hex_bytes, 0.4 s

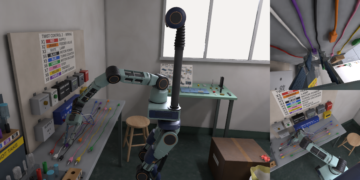R -421 716 1132, -10 64 -76, 99 0 -13, 27. Base. Camera 744, 1 30 95, 100 -2 0

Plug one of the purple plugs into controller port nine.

80380480B800800800FFF800800800
